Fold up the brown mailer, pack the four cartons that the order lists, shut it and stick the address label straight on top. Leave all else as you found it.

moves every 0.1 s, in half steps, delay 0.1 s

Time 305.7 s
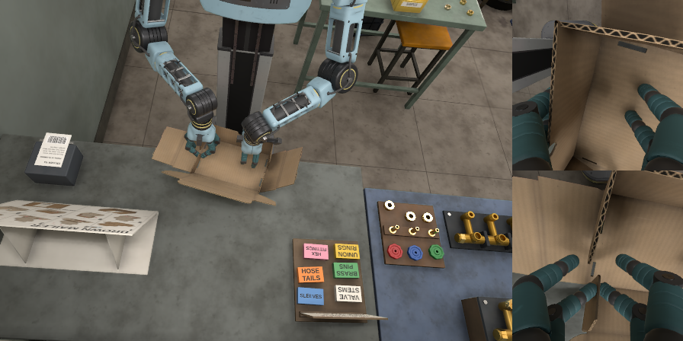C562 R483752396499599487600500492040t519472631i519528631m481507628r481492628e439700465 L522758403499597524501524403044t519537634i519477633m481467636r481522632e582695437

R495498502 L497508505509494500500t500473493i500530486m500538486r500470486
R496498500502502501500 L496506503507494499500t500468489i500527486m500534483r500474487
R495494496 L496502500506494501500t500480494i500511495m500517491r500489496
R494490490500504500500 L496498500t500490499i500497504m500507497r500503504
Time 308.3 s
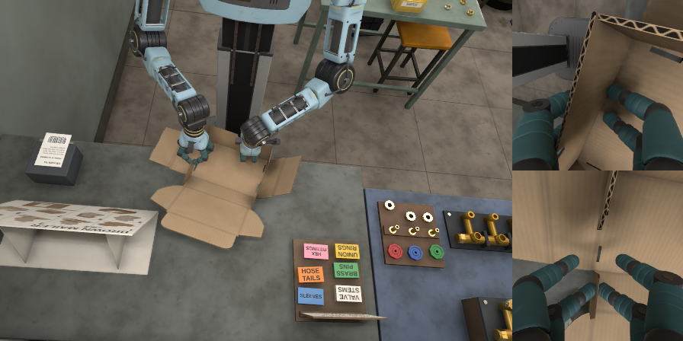C562 R479748387498599488599500486040t519472631i519528631m481506628r481492628e439699459 L521759405498596528503528404004t519515630i519495626m481486629r481503625e581695437

R512498499498490499500 L498500523504506500500t500477488i500528481m500535478r500472481
R512498497500490500500 L498498528504506500500i500522485m500531481r500480486
R515498496500488500500 L499500530505506498500
R515498496500490500500 L498500528505506498500m500529482r500479485
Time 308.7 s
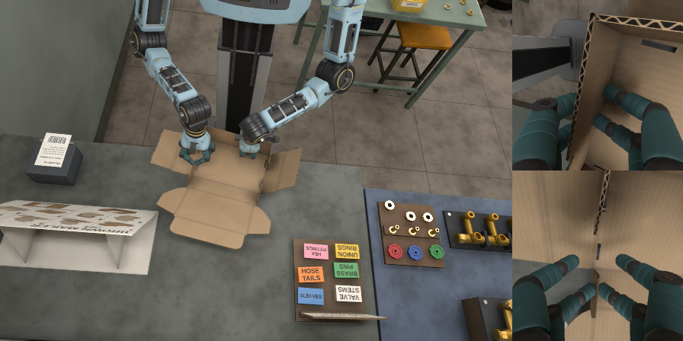C562 R481748387499599488600500492040t519472631i519528631m481506628r481491628e440699458 L521758409500595530500530405000t519512628i519496626m481489628r481502625e582695438

R512498497500490500500 L497500525505506498500t499481490i500523484
R510500498 L498500519i500524483r500477484
R507500499498494499500 L498500514503504499500t500483491i500525482m500527483
Li500525481r500477484
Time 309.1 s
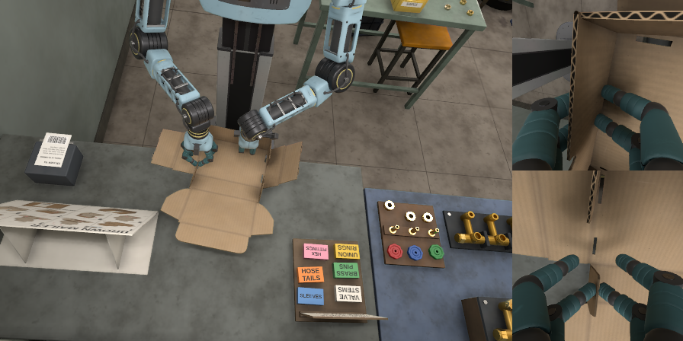C562 R482748386500599488600500496040t519472631i519528631m481506628r481491628e441699456 L521758411501595532498532405000t519510628i519495627m481490628r481503625e582696439

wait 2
L501500503t499484492
Li500526480m500526484
hold
Rm500495498r500506498 Lr500476483
Rm500499500r500499500 L501502503
R496498498500502500500t500498500i500502500m500502500r500498500 L501504503i500527479
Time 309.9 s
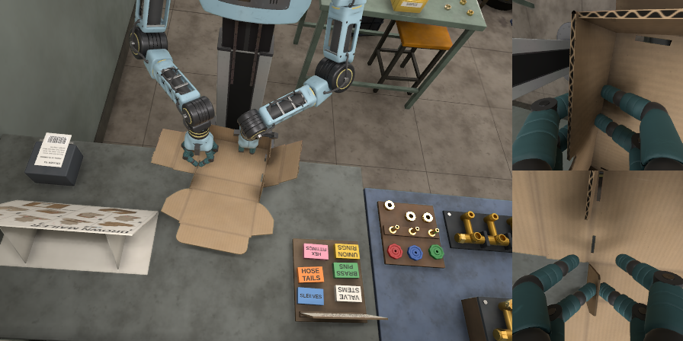C562 R482748386500599488600500497040t519472631i519528631m481507628r481491629e440699457 L521759412501595532498532405000t519510628i519495627m481490628r481503625e582696439

R493498492500506500500t500495500i500505500m500504500r500496500 Lr500475482
R489498486500508500500t500498500i500502500e510500494 L499504502
R486498482500510500500t500502500i500499500 L499504502m500526484
R486498482500510500500 L501504503
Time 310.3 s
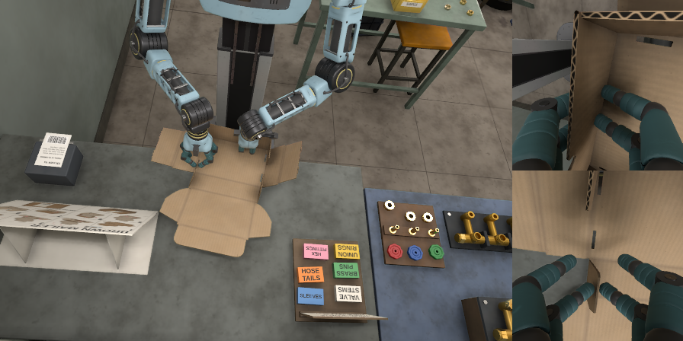C562 R481748384500599488600500493045t519469631i519530631m481511628r481487629e441699456 L521759412501595532497532405000t518510628i519495627m481490628r481503625e581696439

R486498482499512502500
R486498482499512502500
R486498482500512500500m500509501r500491501
R489498486500508500500m500515502r500487502
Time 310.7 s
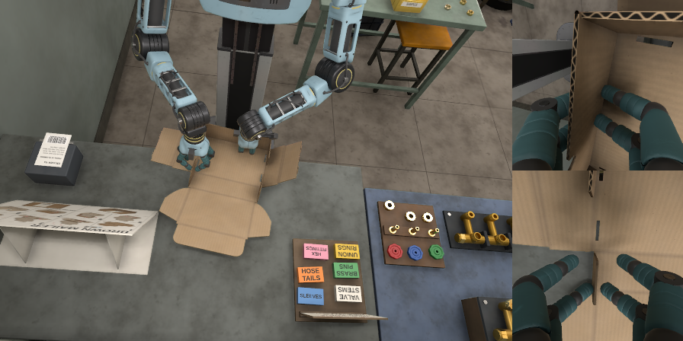C562 R479747381498599488599500487041t519472631i519529631m481511629r481487629e442699454 L521759412501595532497532405000t518510628i519495626m481490628r481503625e581696439

Ri500499500m500514502r500488502
Rm500510501r500492501
Rm500505501 Lt500485492i500527478m500525485r500475481
hold
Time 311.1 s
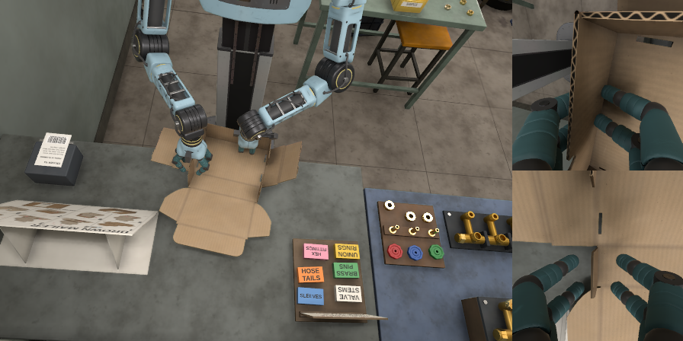C562 R477747379498599488599500484041t519472631i519528631m481527631r481473631e442698453 L521759412501595532497532405000t519510628i519495626m481490628r481503625e581696439

hold
Rm500493502r500506502
Rm500486497r500513498
Rm500485496r500514497
Rm500485495r500515495
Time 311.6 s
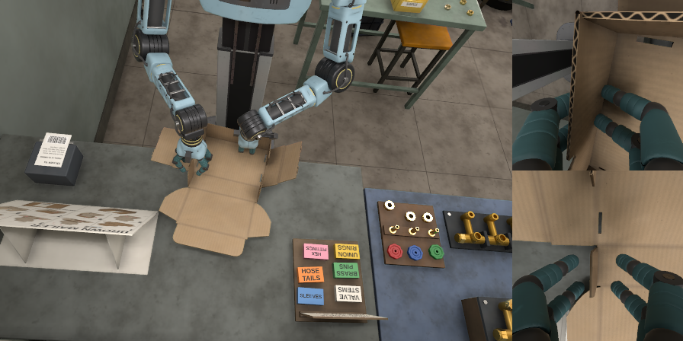C562 R478747379498599488599500484041t519472631i519528631m481519631r481481631e442698453 L521759412501595532497532405000t519510628i519495626m481490628r481503625e581696439

Rm500488496r500513496
Rm500489497r500511497 Lt500485493i500528477m500525486r500475480
Rm500490497r500510497
Rm500490497r500511496
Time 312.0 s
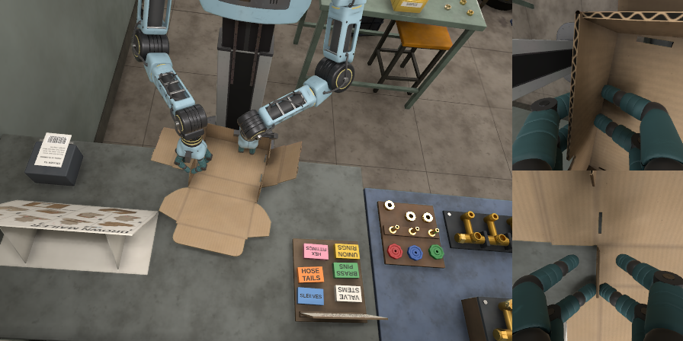C562 R477747379498599488599500484041t519472631i519528631m481507628r481492628e442698453 L521759412501595532497532405000t519511628i519495626m481490628r481503625e581696439

Rm500489496
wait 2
R501496512500504500500r500511495
R505492522500506500500
R505490531
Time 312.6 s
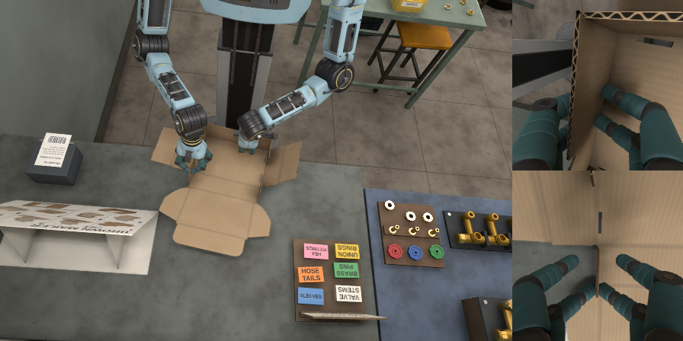C562 R478747381498599488598500482041t519472631i519528631m481506628r481492628e442699454 L521759412501595532497532405000t519511628i519496626m481489629r481502625e581696439

R506490534
R506494534 Lt500485493i500528476m500524487r500475480
R508496535
R507500537
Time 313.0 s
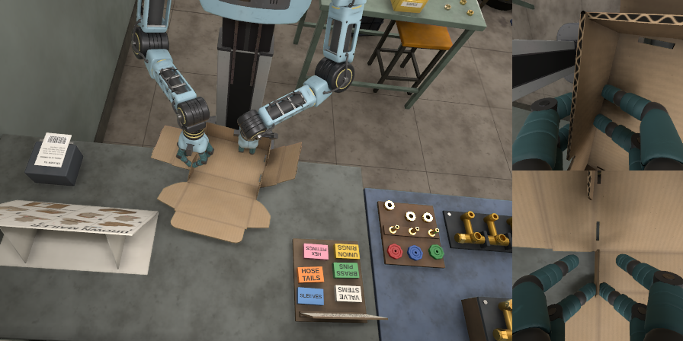C562 R479746385498599488598500481041t519472631i519528631m481506628r481492629e441700458 L521760412501595532497532405000t519511628i519496626m481489629r481502625e581696439

R507502537
R507504537 Lm500525486
R507506537
R505510536
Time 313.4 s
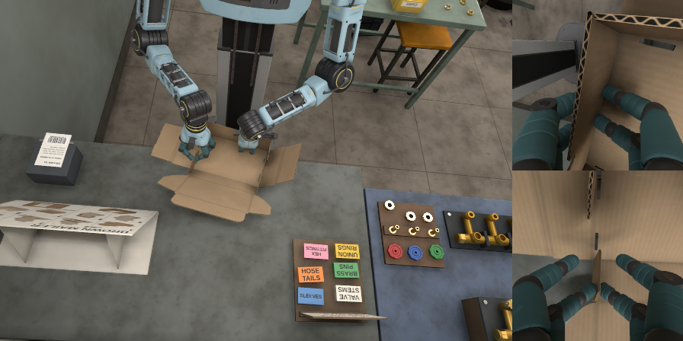C562 R480746391498599488598500481041t519472631i519528631m481506628r481492628e440700463 L521759412501595532497532405000t519511628i519496626m481489629r481501624e581696439

R506514534
R506518534
R507520532
R505524531
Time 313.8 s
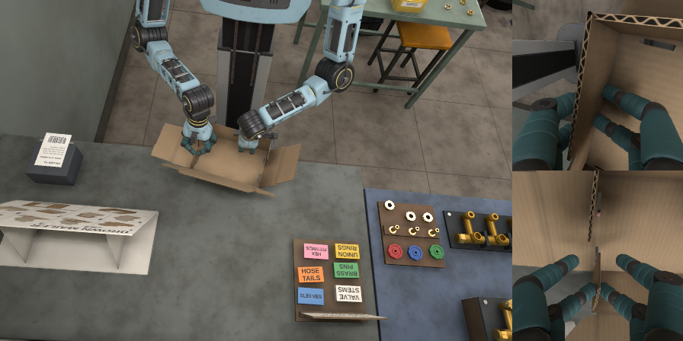C562 R481748397498599487598500481041t519472631i519528631m481507628r481492628e439700467 L521759412501595532497532405000t519511629i519496626m481489629r481501624e581696439

R505524527
R502520519
hold
hold
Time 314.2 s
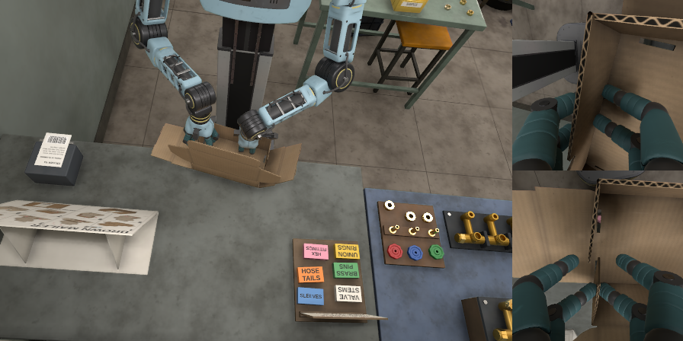C562 R481750401498599487598500481041t519472631i519528631m481507628r481492628e438701470 L521759412501595532497532405000t519511629i519496626m481489629r481501624e581696439

hold
Lt500485493i500528475
hold
R499506502 L500502500502500501500
R498508504502504501500 L498502499504500500500
